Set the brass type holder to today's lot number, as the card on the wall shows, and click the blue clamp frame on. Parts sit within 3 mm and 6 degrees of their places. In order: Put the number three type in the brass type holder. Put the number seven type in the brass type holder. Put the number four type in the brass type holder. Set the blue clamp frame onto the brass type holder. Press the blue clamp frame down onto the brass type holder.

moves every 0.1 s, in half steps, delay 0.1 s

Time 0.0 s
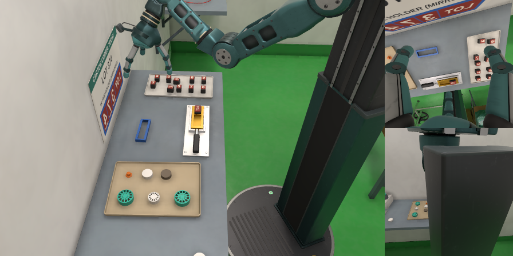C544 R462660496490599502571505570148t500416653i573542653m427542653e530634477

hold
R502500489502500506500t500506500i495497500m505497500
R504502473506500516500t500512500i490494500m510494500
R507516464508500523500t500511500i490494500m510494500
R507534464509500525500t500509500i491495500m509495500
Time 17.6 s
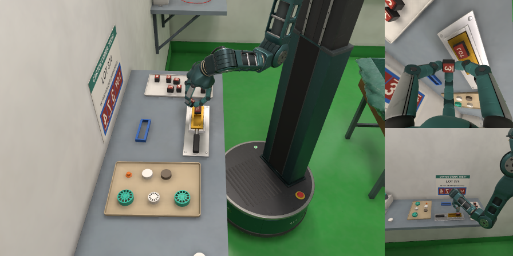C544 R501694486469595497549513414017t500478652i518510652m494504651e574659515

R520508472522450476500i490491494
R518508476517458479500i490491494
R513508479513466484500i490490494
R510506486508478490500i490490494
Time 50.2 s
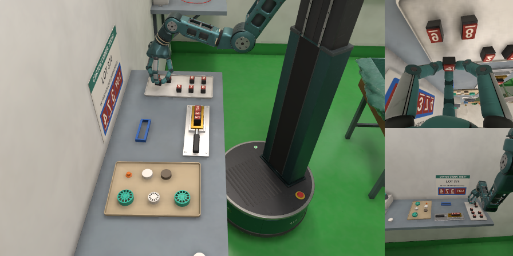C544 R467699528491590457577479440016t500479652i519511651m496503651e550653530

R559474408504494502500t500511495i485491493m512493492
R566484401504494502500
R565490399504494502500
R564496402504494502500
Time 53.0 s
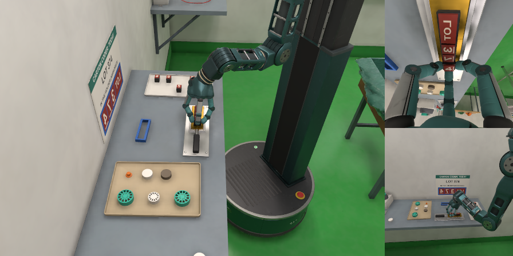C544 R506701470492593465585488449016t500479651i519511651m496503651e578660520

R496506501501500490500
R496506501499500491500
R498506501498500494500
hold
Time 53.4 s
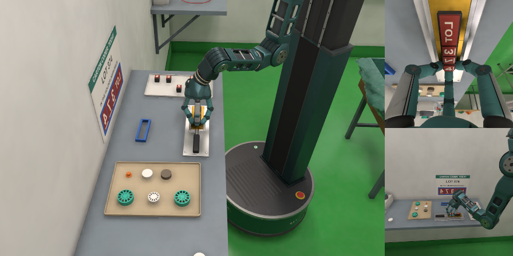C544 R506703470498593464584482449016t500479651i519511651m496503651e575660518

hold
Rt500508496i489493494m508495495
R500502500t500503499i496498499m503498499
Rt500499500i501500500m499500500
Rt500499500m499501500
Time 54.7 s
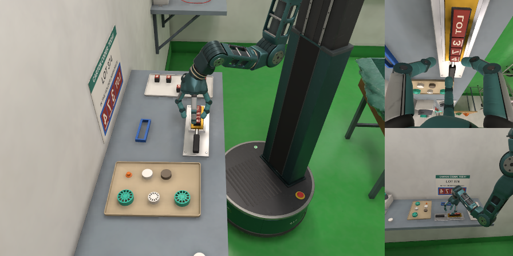C544 R501696470499595469587486453059t500460652i534520653m472516652e570659514

R403496492523472506500t500502500i499499500
R403502492523472506500t500501500
R403508492522472504500
R407512495519472504500
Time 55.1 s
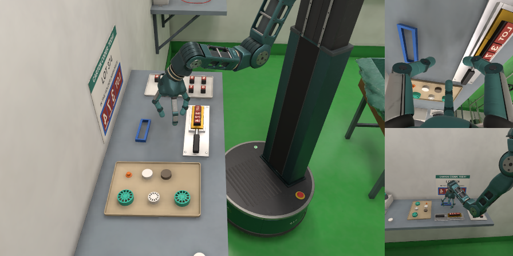C544 R482694469500599484595495470064t500460652i535520653m466520652e554653506

R417518495517476503500
R429522495514480503500
R446524495511486502500
R460522498507490503500
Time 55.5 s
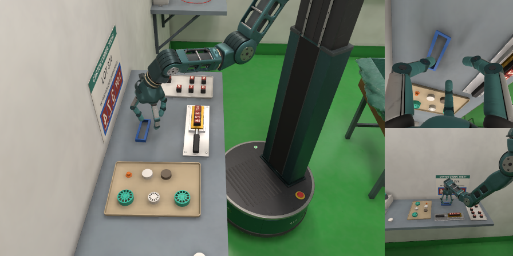C544 R465698468501600497599499487064t500460652i535520653m466520652e540644499

R478516500
R493506500
hold
R502500499500500500500
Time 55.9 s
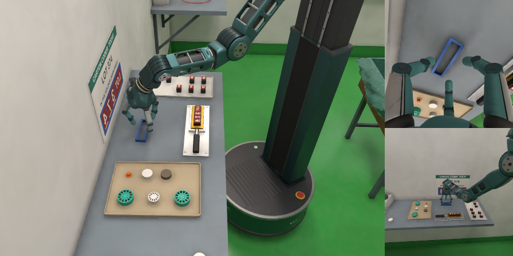C544 R459701468500600500600500491064t500460652i535520653m466520652e535640498

hold
hold
R500514500
R501528502
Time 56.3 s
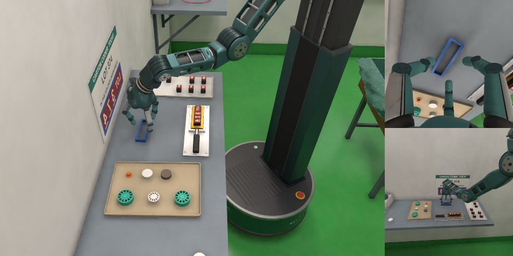C544 R460701468500600500600500491064t500460652i535520653m466520652e535640498

R501534502
R498530501
R498526501
R500520500
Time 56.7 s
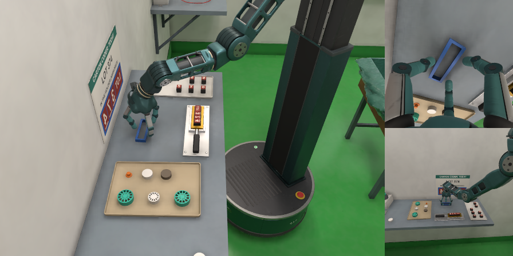C544 R460707468500600500600500491064t500460652i535520653m466520652e535640497

hold
hold
R500500500
hold
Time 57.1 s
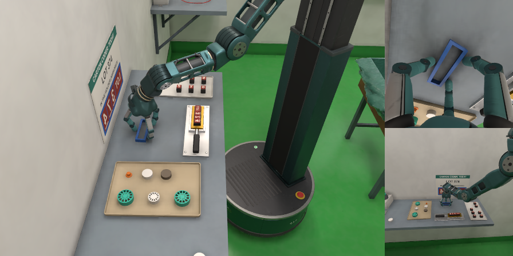C544 R460710468500600500600500491064t500460652i535520653m466520652e534640497

Rt500502500i497498500m502499500
Rt500505500i495497500m504498500
hold
Rt500505500i495497500m504498500
Rt500501500i498499500m501499500
Rt500504499i494497498m506497498
Rt500507498i490495497m510495497
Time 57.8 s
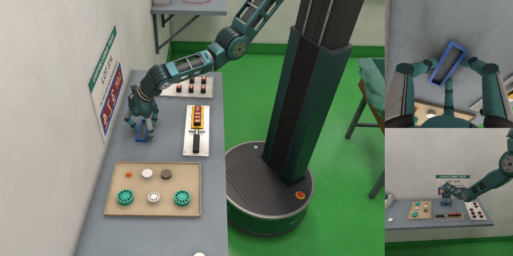C544 R460709468500600500600500491053t500465652i530517653m470518652e534640497

Rt500509497i489494496m511494496
Ri491495497m507496498
Rt500511497m506496499
hold
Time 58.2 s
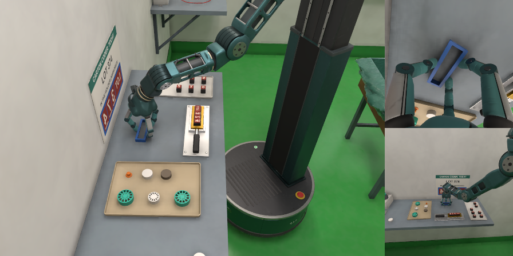C544 R460710468500600500600500491046t500465652i525515651m474515651e534640497

Ri494495498m506496498
Rt500510498i494495498m506495498
R500498500i494495498m506495498
R500484500i494494498m505495498
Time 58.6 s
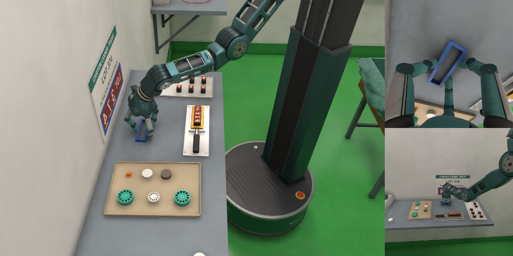C544 R460710468500600500600500491046t500465652i526515651m474515651e534640497

R506466501t500510497i494494498m505495498
R521452506499500503500i492495497m508496497
R544450512501498504500
R571456520502498506500
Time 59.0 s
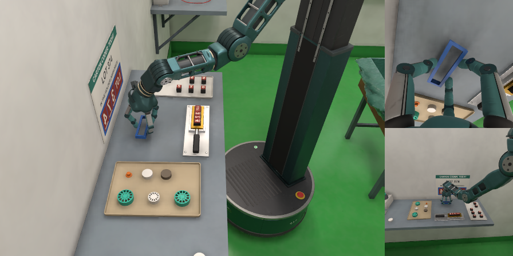C544 R461704468499600500600501491046t500465653i525515651m474515651e537642498

R590464524500498507500
R600476527500498507500
R603484528501498509500
R604492529503498508500
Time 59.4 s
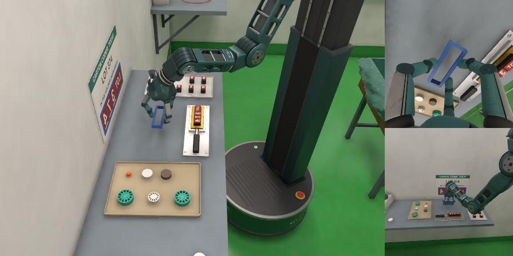C544 R477696473494600499600506493045t500465653i525515651m475515651e554653505

R603496528502498506500
R593500524501498504500
R583504524501498504500
R570508518501500504500
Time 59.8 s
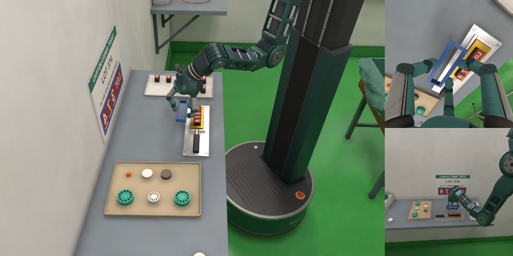C544 R498695478488599500599512494045t500465653i525514651m475515651e572659515

R556512515501500504500
R534520508
R518526505
R506520501
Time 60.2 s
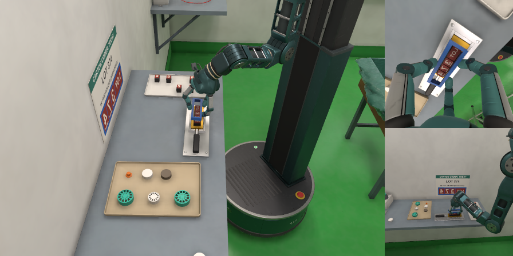C544 R509697482485599500599515495045t500465653i525514651m475515651e583660523

hold
hold
hold
R502502499501498504500
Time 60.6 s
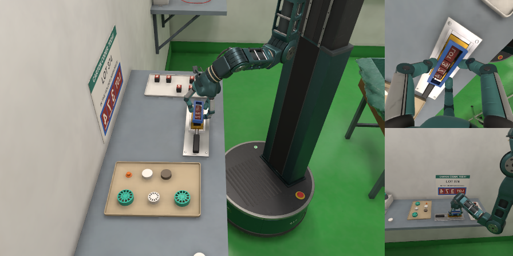C544 R510699482485599500599515495045t500465653i525514651m475515651e584660524

R502506499500498507500
R502510499500500507500
R500510500
R498506501
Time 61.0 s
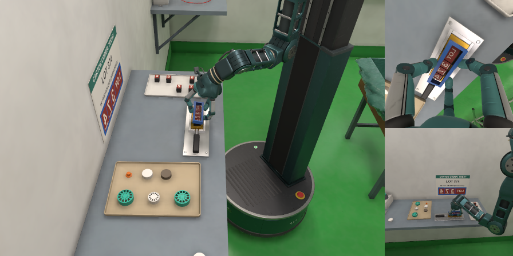C544 R510701482481598500598519495045t500465653i525514651m475515651e585660525

R496504501
R494502499501500497500
R497500499499500496500
R497500499498500489500
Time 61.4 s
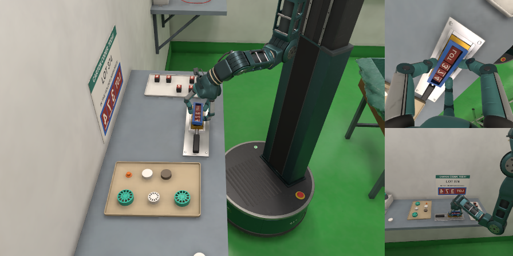C544 R510701482482598501598518495045t500465653i525514651m475515651e585660525

R494500499499500484500
R496504498501500483500
R497506499500500486500
R500508500499500491500
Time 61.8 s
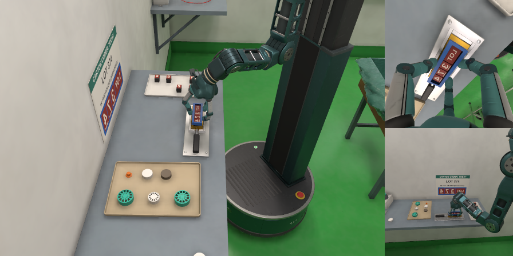C544 R509702481492600500600508495045t500465653i525514651m475515651e581660522

R500508500
hold
R500504500
R500502500
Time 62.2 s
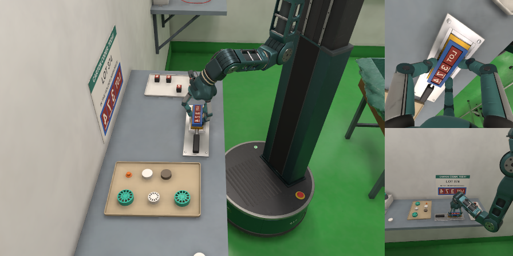C544 R509703481495600499600505495045t500465653i525514651m475514651e580660521

hold
Rt500508498i494497498m505497498
R500500500t500503499i498499499m502499499
Rt500499500i501500500m499500500
R498498501501498494500t500499500i501501500m499501500
R497496499501498490500t500499500i502501500m498501500
R497490499t500498500i502501500m498501500
R498486501501502497500t500495500i507504501m493504501
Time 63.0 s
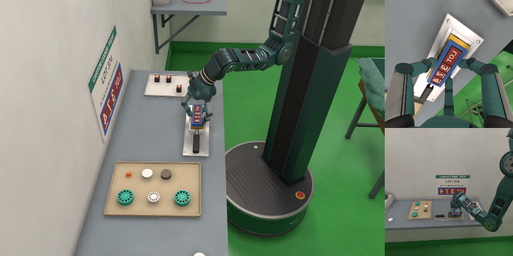C544 R509703481498600500600502496049t500463653i526515651m474515651e579660520

R501482502502514499500i509505501m492505501
R504482502500528500500t500499500i507504501
R505486504500536500500
R504492507500538500500
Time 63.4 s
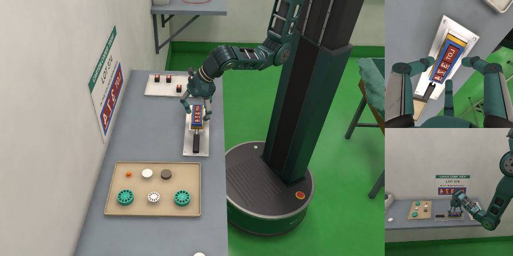C544 R509700482499600500599501486063t500458653i534520652m466519652e577660519

R504496507500536500500
R504498507500536500500
R504502507500536500500
R503506505499534498500
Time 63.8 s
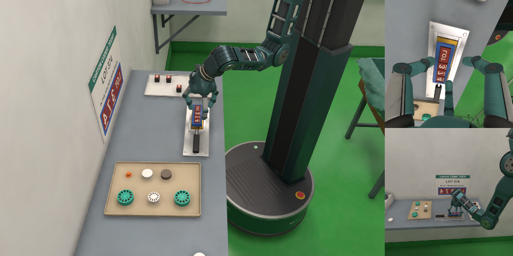C544 R510699483499600500592501461064t500460653i535520652m465520652e576660517

R502512503495522496500
R499514503494510494500
R501518502494502494500
R503524501
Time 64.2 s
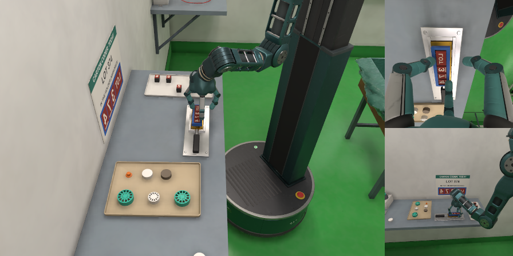C544 R511700484500600497584498446064t500460652i535520652m465520652e574659516

R503528501497498495500
R504530499t500498501
R504528499502498496500t500498501m500500501
R504528499508498497500t500497501m500500502
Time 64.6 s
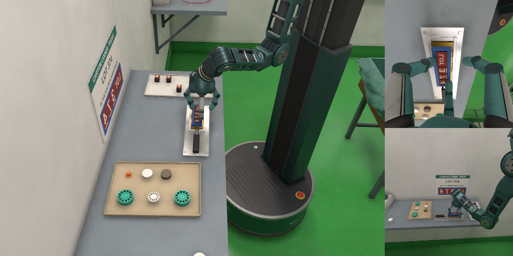C544 R510701484499600495584498446063t500461652i535520652m465520651e575659517

R506526498513498498500
R504526499513498498500t500497502
R506526501515498497500t500497502m499501504
R505524504516500499500
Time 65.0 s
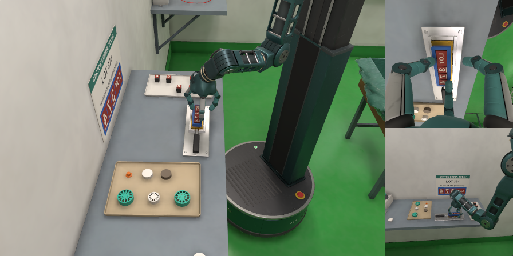C544 R510701483496600498584502446063t500459652i535520652m467519650e575659516

R506518506512500497500m497502505
R504510507507498493500m496503506
R503502508502498492500t500501499m495503505
R502496506499496491500t500502499m495503504
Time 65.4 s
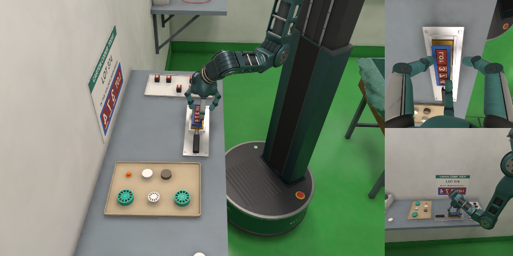C544 R510700483496600501584504446064t500458654i535520652m467519651e575659516

R501496502500484493500m495503503
R499496496502472496500m496502501
R498496494503464501500m500500499
R496498493501462502500m502499498
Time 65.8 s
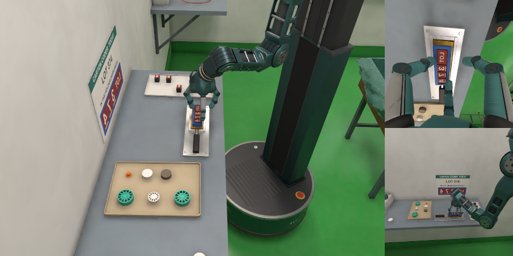C544 R511699483500600500589500455066t500459653i535520652m462522656e575660516

R494502494500462500500m502499497
R494506494500464500500m502499498
R495510496500464500500
R497514495500466500500
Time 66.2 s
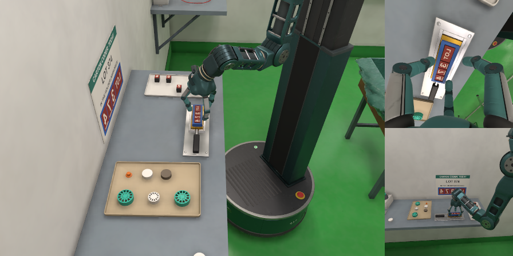C544 R510699482500600500598500480065t500459653i535520652m465520653e576660518

R498518497500478500500
R499520498
R500514500
hold
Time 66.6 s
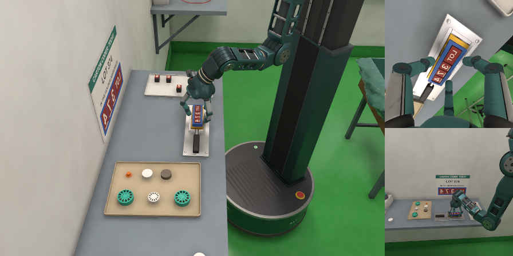C544 R509702481500600500600500496064t500459653i535520652m465520653e578660519

hold
hold
Rt500506500i496498500m504497500
hold
Rt500506500i496498500m504497500
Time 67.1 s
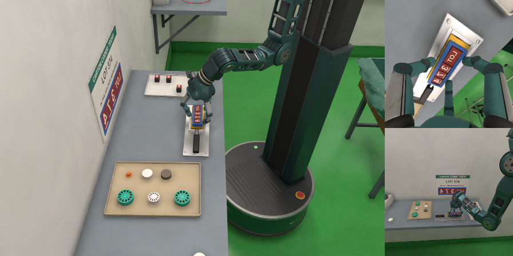C544 R509703481500600500600500495060t500462653i533519652m467519653e578660519

Rt500504500i496498500m504498500
Rt500502500i499499500m502499500
Rt500505498i495497499m505497498
Rt500506498i495497498m507496498
Rt500508498i493496498m508496498
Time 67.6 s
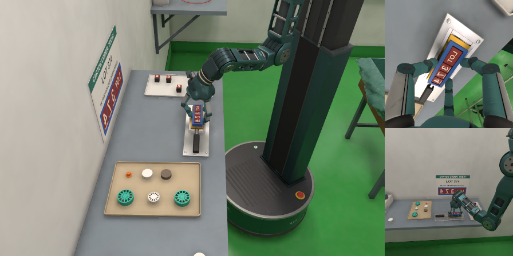C544 R509703481500600500600500495051t500466653i529517652m471517652e578660519

hold
Ri496497499m505497499
Rt500507498
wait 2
R500496500
R500494500
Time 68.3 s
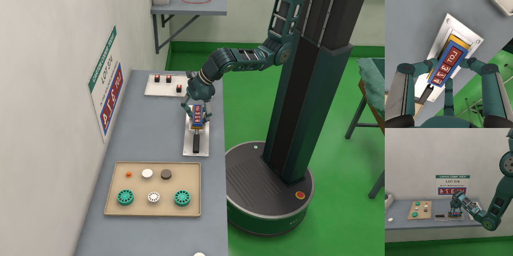C544 R509703481500600500600500495049t500466653i528516651m472516652e578660519

R500494500
hold
hold
hold
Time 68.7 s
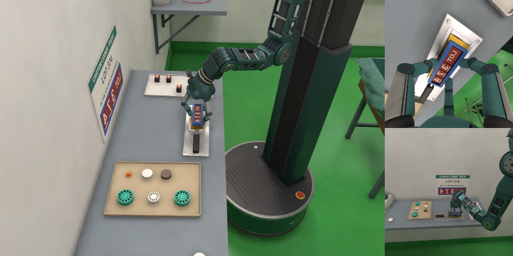C544 R509702481500600500600500495049t500466653i528516651m472516652e578660519

R500496500i497497499m504496498
R500490500i497497499m504496498
R500486500i497497499m504496498
R500488500i497497499m504496499
R502492499499500506500i497496499m504496499
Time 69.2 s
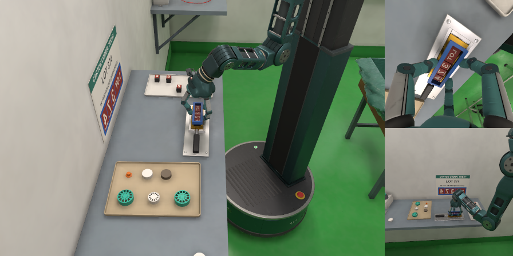C544 R509700481500600500600500495049t500466653i528516651m473516652e578660519

R503496501499500513500i497496499m504496499
R506498501501500516500i498496499m504495498
R506498501501500516500i498496499m504495498
R504498499501500516500i498496499m504495498
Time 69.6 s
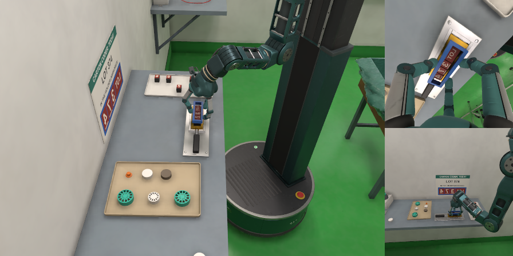C544 R509699481491600500600509495049t500466653i528516651m473516652e580660521

R503500501500500514500i498496499m503496499
R503500501499500510500i498496499m503496499
Ri498496499m503495499
R500500500i498496500m503495499
